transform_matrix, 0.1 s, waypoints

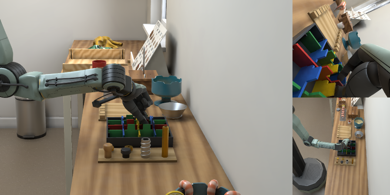R 639 92 62, 49 16 -86, 0 98 19, 6, tips 20 38 148, 21 73 150, 8 53 81, -13 50 72. Camera 660 -1510 591, -1 96 -27, 100 2 2
matrix: -0.874 0.003 0.487 0.639 0.094 0.982 0.162 0.092 -0.478 0.188 -0.858 0.062; gripper: 0.006; thumb: 0.020 0.038 0.148; index: 0.021 0.073 0.150; middle: 0.008 0.053 0.081; ring: -0.013 0.050 0.072

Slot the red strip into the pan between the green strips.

matrix: -0.873 0.003 0.487 0.640 0.098 0.981 0.169 0.092 -0.477 0.195 -0.857 0.062; gripper: 0.005; thumb: 0.019 0.039 0.148; middle: 0.008 0.052 0.084; ring: -0.014 0.048 0.077
